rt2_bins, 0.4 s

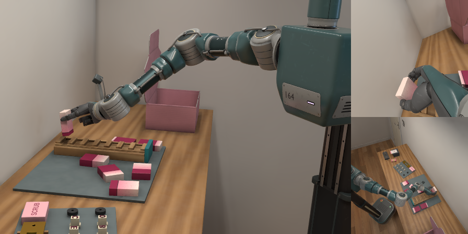R 497 -682 132, 80 -44 -40, -51 -86 -8, 51, tips 16 13 124, 24 79 125, 7 79 125, -10 43 56, -22 41 51. Base. Camera 877 853 592, -44 -85 -28, -89 45 5

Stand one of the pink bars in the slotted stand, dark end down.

0 130 126 124 125 130 124 158 128 128 128 128 128 128 128 128 128 128 128 128 128 128 128 128 128 128
